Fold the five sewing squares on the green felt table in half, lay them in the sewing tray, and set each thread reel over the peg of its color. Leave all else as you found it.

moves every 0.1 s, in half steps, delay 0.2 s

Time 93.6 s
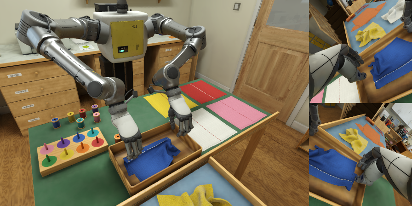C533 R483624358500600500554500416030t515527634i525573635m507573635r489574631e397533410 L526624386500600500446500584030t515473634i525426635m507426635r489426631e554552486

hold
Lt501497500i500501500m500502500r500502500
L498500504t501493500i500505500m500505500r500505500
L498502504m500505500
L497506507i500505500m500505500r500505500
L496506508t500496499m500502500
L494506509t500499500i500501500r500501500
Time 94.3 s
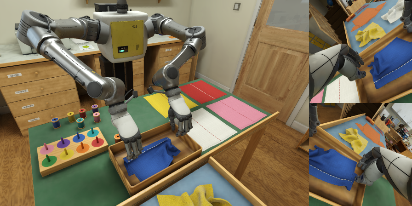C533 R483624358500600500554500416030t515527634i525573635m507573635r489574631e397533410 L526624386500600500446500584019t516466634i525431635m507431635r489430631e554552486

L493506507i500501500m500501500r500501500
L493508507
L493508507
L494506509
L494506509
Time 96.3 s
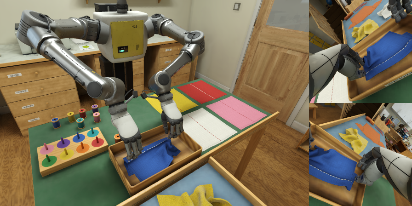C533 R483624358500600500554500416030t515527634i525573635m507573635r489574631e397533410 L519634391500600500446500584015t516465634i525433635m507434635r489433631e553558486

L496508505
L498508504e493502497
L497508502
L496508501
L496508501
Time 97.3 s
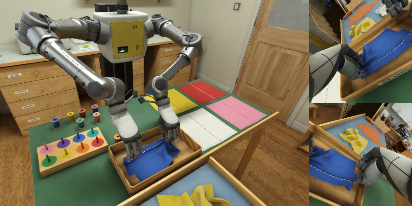C533 R483624358500600500554500416030t515527634i525573635m507573635r489574631e397533410 L516639391500600501446500584015t516465634i525433635m507434635r489433631e550562485

L492506498
L492506498
L492504498
L493504497
L493506497
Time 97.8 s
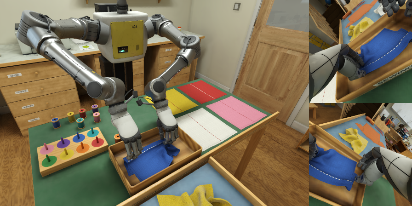C533 R483624358500600500554500416030t515527634i525573635m507573635r489574631e397533410 L515641390500600501446500584015t516465634i525433635m507434635r489433631e548563484

L493506497
L493504500
L496502501
L498500501
hold
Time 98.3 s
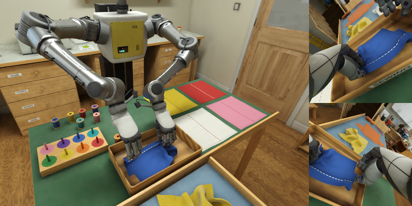C533 R483624358500600500554500416030t515527634i525573635m507573635r489574631e397533410 L513643389500600501446499584015t516465634i525433635m507434635r489433631e546565483

L499498503
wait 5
Lm499499500
hold
hold
L501496502t500501500i500499500m500499500r500499500
L501492502t499504500i500496500m501496500r500496500
L499486503498502501500
L499480503r500497500
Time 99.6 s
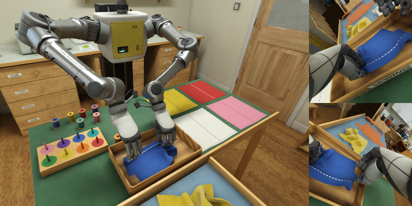C533 R483624358500600500554500416030t515527634i525573635m507573635r489574631e397533410 L512643388500600500446500584018t516467635i525432635m506432635r489432631e545565483

L502478503m500499500
L503476505
L506478506
L510478508
L514480510e511484502
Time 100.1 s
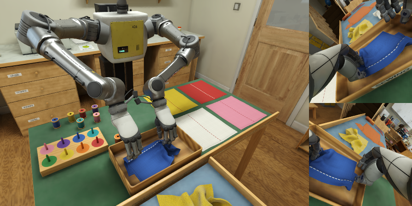C533 R483624358500600500554500416030t515527634i525573635m507573635r489574631e397533410 L513638388500600500446500584024t515469635i525429635m507429635r489429631e547563483

L517482511
L514486510
R502494503 L514486507
L510490508
L507492507
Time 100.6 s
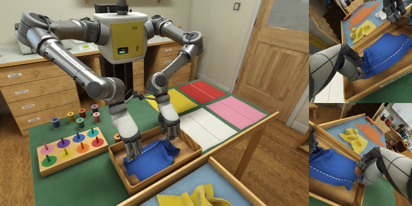C533 R483624358500600500554500416030t515527634i525573635m507573635r489574631e397534411 L517634390500600500446500584024t515469635i525429635m507429635r489429631e552559485

hold
hold
hold
R499502503500498500500t501504500i500497500m500497500r500497500 Lt501497500i500503500m500504500r500503500
R499506506t501506499i500498500m500499500r500496500 L502500503t501494499m500501500
R497510507498496501500t501515496i499493498m500496498r500497500 L502502503t501485496i499508498m500504499r500503500
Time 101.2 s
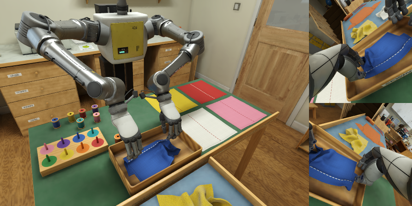C533 R483624358500600500554500416030t515527634i525573635m507573635r489574631e397534411 L517633391500600500446500584023t515469635i525429635m507429635r489429631e553558485

R498514508498494501500t500501500i500499500m500499500 L502504503t500499500i500501500m500501500
R497520509500494500500t500505499i500497500m500498500 L501504504t500495499i500503499m500503499
R497522509500494500500t500510497i500494499m500497499 L501504504t499507502i501498501m500500501
R496522508500492500500t499498500i500501500m499500500 L502504503
R497522509500492500500t498492502m500501501 L502506503
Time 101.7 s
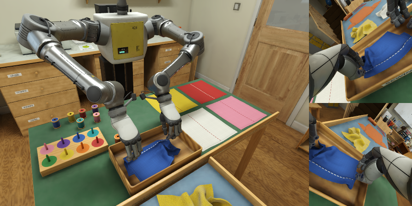C533 R482628360500600500558500418016t516537633i524568635m507570635r489571631e397536410 L518635391499600500446500584010t517461633i524435635m507433635r489432631e553559485

R497524509500492500500t498489503e507518496 L502506506
R497524509499492498500 L502506506
R496524508499494498500 L502508503499498498500
R496526508500496500500 L502512503
R497522507500496500500 L501516504
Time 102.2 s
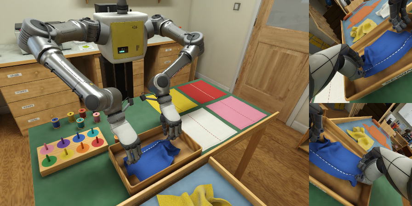C533 R481636361500600500564500423023t515531634i524570635m507570635r489571631e396540410 L518637391500600500446500584016t516466634i525433635m507433636r489432631e553560486

R499522506 L501518504
R499522506 L499518503
R501518504 L499518503
R501512504 L499514503
R501508504 L501508502
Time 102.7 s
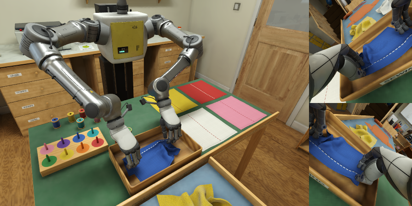C533 R481642362500600500565500424023t515531634i524570635m507570635r489571631e396543409 L518641391500600500446501584016t516466634i525433635m507433636r489432631e552563486

L501502502500500500500
R499500503 L501500504i500499500
hold
hold
hold
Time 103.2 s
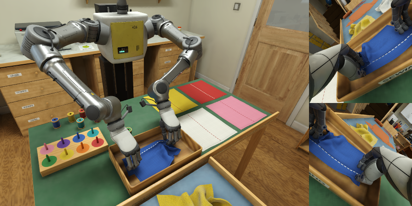C533 R481643362500600500565500424023t515531634i524570635m507570635r489571631e397545409 L518643391500600500446500584017t516466634i525433635m507433636r489432631e551565486

R501498504
R501500504 L501500502
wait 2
R499500503 L501500504
hold
L501502502m500500499
R501500504
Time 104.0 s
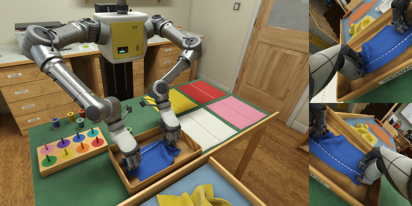C533 R481644362500600500565500424023t515531634i524570635m507570635r489571631e397545409 L518644391500600500446500584017t516466634i525433635m507433636r489432631e551565486

hold
hold
Rt500499500 Li500499501
Lm500499501
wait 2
Rt500502500i500499501m500497500r500498500 Lt501497500i500503500m500502500r500503500
R499502503t501504500i500497501m500495500r500495500 Lt501495500i500506500m500504500r500505500
Rt501505500i500496500m500495500 Lt501495500m500505500r500505500
R501500504t501505500i500494500m500495500r500495500 Lt501495500i500507499m500505500r500505500
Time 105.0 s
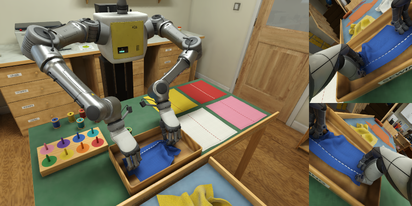C533 R481644362500600500565500424022t515531634i524570635m507570635r489570631e397545409 L518644391500600500446501584015t516466634i525434636m507434635r489433631e551565486

Rt501505500i500494500m500494500r500495500 Lt501495500i500508499m500505500r500505500
Rt501505500i500494500m500494500r500495500 Lt501495500m500505500r500505500
R499500503t501505500i500493500m500494500r500495500 L501502504t501494500i500506500m500505500r500505500
Rt501505500i500493500m500494500r500495500 Lt501494499i500506499m500505500r500505500
Rt501505500i500493500m500494500r500495500 Lt501493500m500505500r500505500
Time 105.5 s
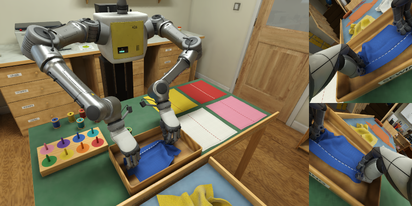C533 R481644362500600500565500424009t516537635i525563636m507561636r489562631e397545409 L518644391500600500446500584001t517459635i525443636m507441635r489441631e551565486

Rt501505499i500492498m500494499r500495500 L501502502t501495499m500505500r500504500
Rt501507499m500494499r500495500 Lt502483494i497509497m500503498
Rt501507498m500497498r500495500 Lt504467485i494518492m499508495
Rt503524491i497488495m499493496 Lt506455475i492525487m499511493
Rt505539481i494480490m498488493 Lt506459477
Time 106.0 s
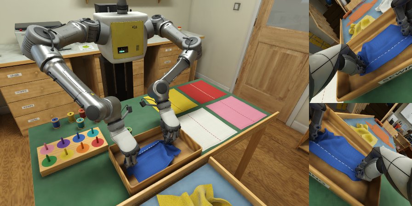C533 R481644362500600500565500424000t516539636i525554635m507555636r489554631e397545409 L518644392500600500446500584000t518455635i526446636m507448635r489448632e551566486

Rt507546475i492476487m498485492 Lt505462477
Rt506545476i492477488 L501502502t505465478m501502499
Rt506543476 Lt504465478
Rt506542477 Lt504465478
Rt506542477 Lt505464478
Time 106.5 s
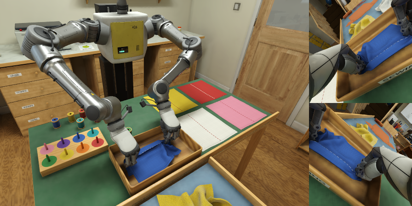C533 R481644362500600500565500424000t517543635i526554636m507552635r489551631e397545409 L518644392500600500446500584000t519447633i527445636m505458629r489449631e551566486

Rt506542477 Lt505464478
Rt506542477 L501500502t505464478
Rt506542477 Lt505464478
Rt506541477 Lt505464478
Rt506541477 Lt505464478
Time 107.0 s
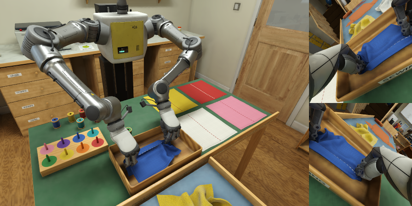C533 R481644362500600500565500424000t517544634i525550634m508553635r489551631e397545409 L518644392500600500446500584000t519447633i527444636m506457630r489449631e551566486

Rt506541477 Lt505464478
Rt506541477 Lt505464478
Rt506541477 Lt505464478
Rt506541477 Lt505464478
R501496504t506541477 L501498502t505464478
R501490504t506541477 L501492502t505464478
R501484504t506541477 L501484502t505464478
R501476504500502500500t506541477 L501478502t505465478
R499470506t506541477 L501472502t504465479
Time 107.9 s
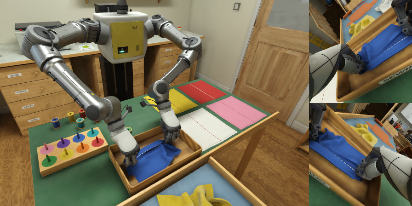C533 R481643362500600500565500424000t517544634i525550634m508553635r489551631e397545409 L519644391500600500446500584000t519446633i527444636m506457630r489449631e552565486

R500468507498502501500t506541477 L504468502t504465479
R502466506498502501500t506541477 L504468502t504465478
R501466504500504500500t506541477 L504468502t499507502i497502499m501489506r500496500
R499468506t506541477 L503466501
R497468507501502502500t506541477 L503466501t499507501i498502499m500490505e499474498
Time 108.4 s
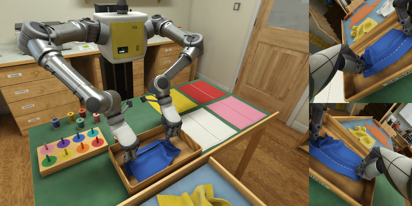C533 R481637362500600499564500423000t518544634i525550634m508553635r489551631e395540410 L519637391500600500446500584000t519446633i527444636m506457630r489449631e553561486

R497466507501502502500t506541477 L502466503t499507501e499474498
R500466507500502500500t506541477 L503466505t499505500
R500466507t506541477 L502468506t500499499i499506498m500495502
R498468508500502500500t506541477 L501470504t500501500i499504499m500494503
R497466507t506541477 L502468503
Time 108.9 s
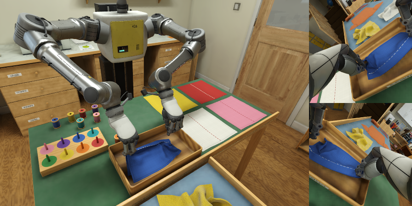C533 R480628363500600500562500422000t518544634i525550634m508553635r489551631e393535411 L520628391500600500446500584000t518451633i526442637m506452632r489445631e554555486

R497466507500502500500t506541477 L502466506t500501500
R497466507t506541477 L502466506
R498468508500502500500t506541477 L502466506
R498468508t506541477 L502468506i499503499
R497468507501502502500t506541477 L502468506t500501500
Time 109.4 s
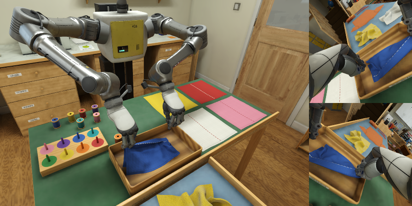C533 R479620364500600500561500421000t518544634i525550634m508553635r489551631e391531412 L520621392500600500446501584000t518451633i526442637m506451633r489445631e556551487

R497466507t506541477 L501468504
R497466507498502501500t506541477 L501466504e497480499
R497470507498502501500t506541477 L502470506e497480499
R497472507500502500500t506541477 L502472506t500502499i500502499m499495502e497484499
R499478506t506541477 L502478503
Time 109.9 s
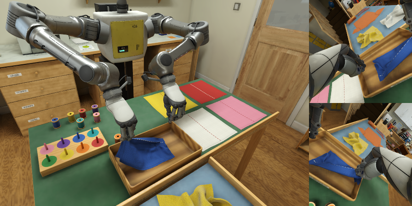C533 R479612365500600500560500420000t518544634i525550634m508553635r489551631e388527413 L520612392500600500446500584000t518451632i526443637m506451633r489445631e557546488

R501484504500502500500t506541477 L501484504
R501490504t506541477 Lm500498501
Rt506541477
Rt506541477 L501498502i499501500
Rt506541477 Lt500499500m501500500
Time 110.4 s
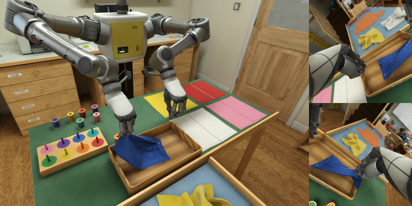C533 R478608366500600500558500419000t518544634i525550634m508553635r489551631e387525414 L520608393500600500446500584000t518454632i527444636m505446635r489445631e557542488

Rt506541477
Rt506541477 L499498503500502500500
Rt506541477 Li500502499
Rt506541477 L501498504
Rt506541477 Lt500498500m500501500
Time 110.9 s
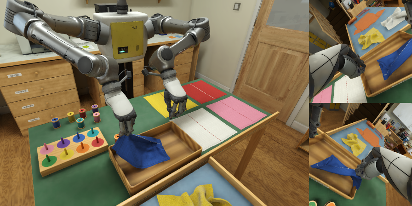C533 R478608366500600500558500419000t518545634i525550634m508553635r489551631e387525414 L520608393500600500446500584000t518454632i526443636m506446635r489445631e557542488

Rt506541477 Li499502500
Rt506541477
Rt506541477 L499500503t500502501i500499500m501497500r500497500
Rt506541477 L497506502t498511501i500492500m501490500r500490500
R501500502t506541477 L494514499500502500500t497518501i501485501m500488501r500489500
R501502502t506541477e511500498 L492520498500504500500t497516500i500483500m500485500r500487500
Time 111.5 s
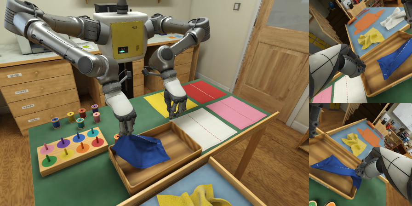C533 R478608366499600500558500419000t518545634i525550634m508553635r489551631e387525414 L520608393500600500446500584000t518454633i526444636m506446635r489444631e557542488

R499502503t506541477 L491524497500504500500i499489499r500491500
R501502504t506541477 L489528498500504500500t499503500i499496499
R499502503t506541477 L488530496498506501500i499500499
R501502502t506541477 L488530496498506501500
R501502502t506541477 L488530496500506500500
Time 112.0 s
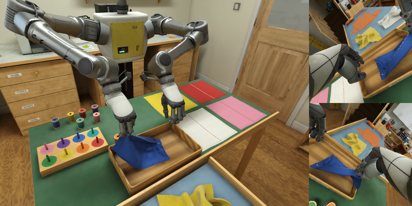C533 R478609366499600500558500419000t518545634i525550634m508554635r489551631e388525414 L518615391500600501449500586029t515472633i526427636m507428635r489428631e555548487

R502502503t506541477 L488530496500506500500t500499501i500501500
R499502503t506541477 L488530496e483522489
R499502503t506541477 L488528496498504501500e484518491
R499502503499500498500t506541477 L488528496498506501500t500499500
R501502502t506541477 L486530497500506500500
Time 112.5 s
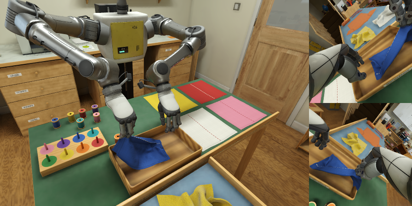C533 R478610365499600500558500419000t518545634i525550634m508554635r489551631e388525414 L515622390500600501453500588028t515472634i525428636m507428635r489427631e553552485

R499506503t506541477 L489532498500504500500
R501504502t506541477 L491530497
R501504504t506541477 L490532499498502501500
R501502504t506541477 L493532500
R501502504t506541477 L494532502500502500500
